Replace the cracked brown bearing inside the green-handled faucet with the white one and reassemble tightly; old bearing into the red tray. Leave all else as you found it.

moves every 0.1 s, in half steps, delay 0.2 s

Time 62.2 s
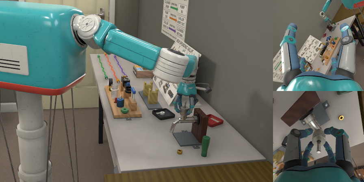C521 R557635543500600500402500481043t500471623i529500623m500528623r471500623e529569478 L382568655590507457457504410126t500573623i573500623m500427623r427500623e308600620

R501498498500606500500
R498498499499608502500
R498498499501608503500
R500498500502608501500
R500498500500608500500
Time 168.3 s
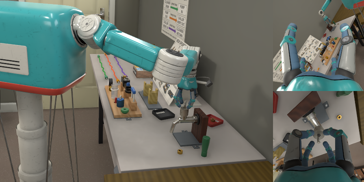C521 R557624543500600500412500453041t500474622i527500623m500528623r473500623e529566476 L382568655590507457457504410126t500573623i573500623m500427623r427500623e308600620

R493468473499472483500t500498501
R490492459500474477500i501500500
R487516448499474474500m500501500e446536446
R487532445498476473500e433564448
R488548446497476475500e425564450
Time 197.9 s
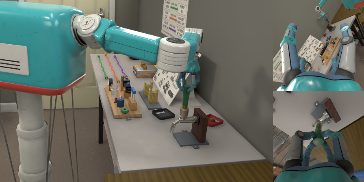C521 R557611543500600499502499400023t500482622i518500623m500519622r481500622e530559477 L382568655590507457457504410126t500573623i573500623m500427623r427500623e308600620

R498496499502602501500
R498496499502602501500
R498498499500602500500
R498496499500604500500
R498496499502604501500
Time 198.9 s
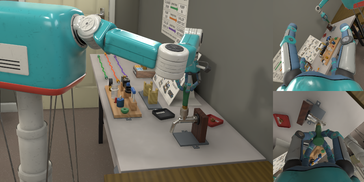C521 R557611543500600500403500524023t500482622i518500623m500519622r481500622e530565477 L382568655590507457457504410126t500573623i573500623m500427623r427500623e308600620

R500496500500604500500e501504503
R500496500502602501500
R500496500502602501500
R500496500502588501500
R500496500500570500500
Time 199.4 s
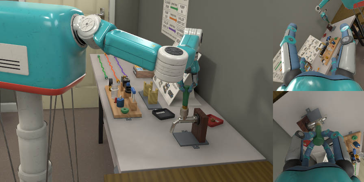C521 R557611543500600500473500596023t500482622i518500623m500519622r481500622e529567477 L382568655590507457457504410126t500573623i573500623m500427623r427500623e308600620

R500496500500544500500
hold
hold
Rt500521488i469500479m500470480r531500480
Rt500509495i485500493m500486493r514500493
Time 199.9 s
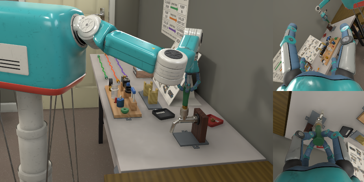C521 R557611543500600500507500600023t500482622i518500623m500519622r481500622e529568478 L382568655590507457457504410126t500573623i573500623m500427623r427500623e308600620

Rt500499500i501500500m500501500r499500500
R501498498500496500500t500498500i502500500m500502500r498500500
R501498498500474500500t500497500i502500500m500503500r498500500
R500498500500448500500t500497500i502500500m500503500r497500500
R500498500500424500500
R499498497498408499500t500499500m500501500
R499498497499400497500
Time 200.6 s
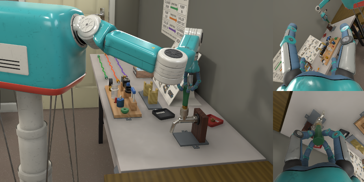C521 R557611543500600500480500598032t500477622i522500623m500523623r477500623e529567478 L382568655590507457457504410126t500573623i573500623m500427623r427500623e308600620

R498498499501398498500i503500500
R498498499500398500500t500499500m500501500r499500500
R500498500498398499500
R500498500498398499500t500498501m500502501
R498498499500398500500
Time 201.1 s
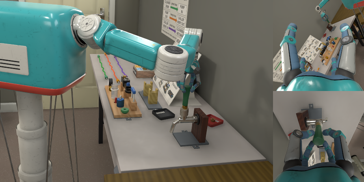C521 R557611543500600500405500533034t500476622i524500623m500524623r476500623e530564477 L382568655590507457457504410126t500573623i573500623m500427623r427500623e308600620

R499496497500398500500m500501500r499500500
R501496498501398498500
R500498500501396498500
R498498499498396499500
R499498497498398499500
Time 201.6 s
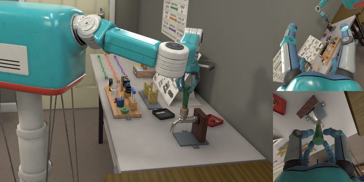C521 R557611543500600500419500441037t500475623i525500623m500525623r475500623e530562477 L382568655590507457457504410126t500573623i573500623m500427623r427500623e308600620

R500498500501398498500e502486501
R500498500501398498500
R499496497500398500500
R498496499500398500500
R500498500498398499500
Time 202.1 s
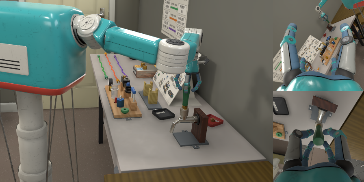C521 R557611543500600500492500400037t500475623i525500623m500525623r475500623e530559476 L382568655590507457457504410126t500573623i573500623m500427623r427500623e308600620

R501498498499396497500
R499498497500398500500
R498498499500400500500
R500498500498398499500
R500498500499398497500
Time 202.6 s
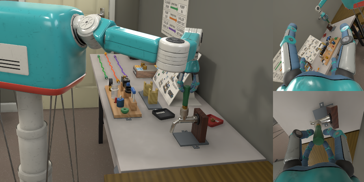C521 R557611543500600500583500444037t500475623i525500623m500525623r475500623e530558476 L382568655590507457457504410126t500573623i573500623m500427623r427500623e308600620

R501498498500396500500
R499498497500396500500e500492500
R498498499500398500500
R498498499501398498500
R500498500499400497500
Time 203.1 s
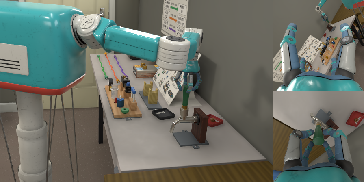C521 R557611543500600500596500527037t500475623i525500623m500525623r475500623e530556476 L382567655590507457457504410126t500573623i573500623m500427623r427500623e308600620

R501498498498414499500
R501498498500434500500
R498498499500464500500
hold
hold
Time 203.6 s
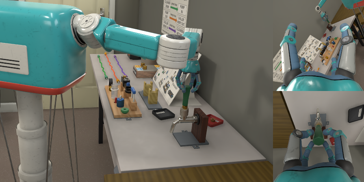C521 R557611543500600500550500587037t500475623i525500623m500525623r475500623e530556476 L382568655590507457457504410126t500573623i573500623m500427623r427500623e308600620

R501498498500500500500
hold
hold
Rt500505500i495500500m500496500r504500500
hold
Rt500506500i494500500m500496500r504500500
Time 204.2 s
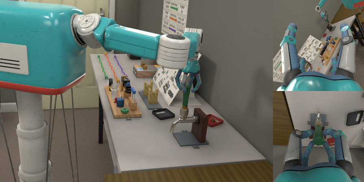C521 R557611543500600500549500587033t500477623i523500623m500524623r476500623e530556476 L382568655590507457457504410126t500573623i573500623m500427623r427500623e308600620

Rt500505500i494500500m500496500r505500500
Rt500501499i499500499m500496500
Rt500500499m500500501r505500500
R500498500t500512495i484500493m500486494r514500494
R498498499500506500500t500522489i470500483m500473484r526500484
R498498499500526500500i470500482m500473483r526500483
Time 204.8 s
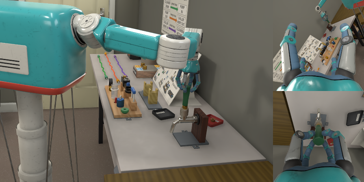C521 R557611543500600500549500587026t500480623i520500623m500520623r481500623e530556476 L382568655590507457457504410126t500573623i573500623m500427623r427500623e308600620

R500498500500550500500t500520489
R500498500502574501500i472500483e500500500
R500498500502592501500
R500496500500600500500
R500498500500602500500
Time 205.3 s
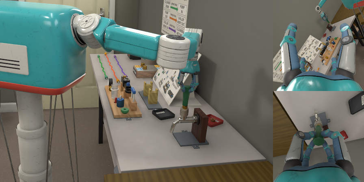C521 R557611543500600500587500550024t500482623i519500623m500519623r481500623e530556476 L382568655590507457457504410126t500573623i573500623m500427623r427500623e308600620

R500498500502602501500
R500496500502602501500
R500496500500602500500
R500498500500602500500e500502500
R498498499502602501500
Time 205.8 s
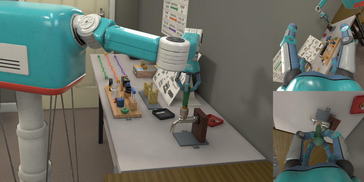C521 R557611543500600500586500449024t500482623i518500623m500519623r481500622e530558476 L382568655590507457457504410126t500573623i573500623m500427623r427500623e308600620

R499496497502600501500
R501496498500594500500
R498498499500588500500
R498496499502580501500
R499496497502574501500e500498500
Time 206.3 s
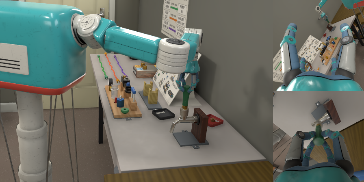C521 R557611543501600500516500401024t500482623i519500623m500519622r482500622e530559476 L382568655590507457457504410126t500573623i573500623m500427623r427500623e308600620

R498498499499570502500t500522487i469500480m501471481r528500481
R498496499499568502500t500520489i472500483m501474484r525500484
R499496497502568501500m501474484
R499496497502570501500t500522487i469500480m501471481r528500481
R498496499500568500500t500520489i472499483m501474484r525499484
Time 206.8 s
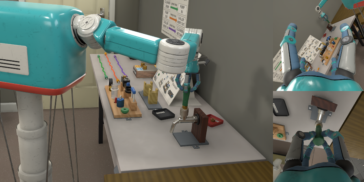C521 R557611543500600500452500412023t500482623i518500623m500519622r481500622e530560476 L382568655590507457457504410126t500573623i573500623m500427623r427500623e308600620

R498496499500568500500t500521488i471499482m501473483r527499483
R498496499500570500500t500520489i472499483m501474484r525499484
R498496499502568501500i472499484m501474484r525499484
R498496499502568501500i472499484m501474484r525499484
R498496499502570501500
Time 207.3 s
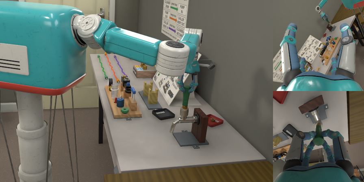C521 R557611543500600500409500459023t500482623i519500623m500519622r481500622e530562477 L382568655590507457457504410126t500573623i573500623m500427623r427500623e308600620

R498496499500570500500m501474484r525499484
R498496499500568500500i472499483m501474484r525499484
R498496499502568501500i472499483m501474484r526499484
R498496499502568501500i472499484m501474484r526499484
R498496499502570501500t500521488i471499482m501473483r527499483
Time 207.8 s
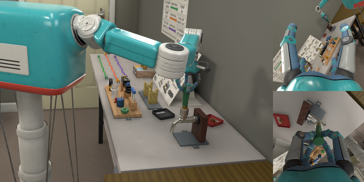C521 R557611543500600500401500516023t500482623i518500623m500519622r481500622e530564477 L382568655590507457457504410126t500573623i573500623m500427623r427500623e308600620

R498496499502570501500t500520489i472499484m501474484r526499484
R498496499502568501500i472499484m501474484r526499484
R498496499500568500500t500522487i469499480m501471481r529499481
R498496499500568500500t500520489i473499484m501474484r526499484
R498496499502570501500i473499484m501474484r526499484
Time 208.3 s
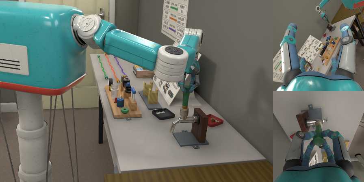C521 R557611543500600500431500573023t500482623i518500623m500519622r481500622e529566477 L382568655590507457457504410126t500573623i573500623m500427623r427500623e308600620

R498496499502568501500i473499484m501474484r526499484
R498496499502570501500i473499484m501474484r526499484
R498496499500570500500t500522487i469499481m501471481r529499481
R500496500500564500500t500524485i466499477m501468477r532499477
R500496500500540500500t500527483i464499474m501465474r534499474
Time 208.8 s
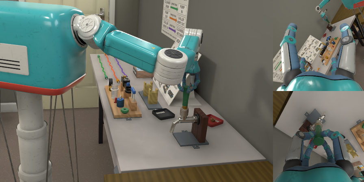C521 R557611543500600499495501600024t500482623i518500623m500519622r481500622e529568478 L382568655590507457457504410126t500573623i573500623m500427623r427500623e308600620

Ri464499474m501465474r534499474
R500498500500500500500i464499474m501465474r534499474
Ri464499474m501465474r534499474
Ri464499474m501465474r534499474
Ri464499474m501465474r534499474
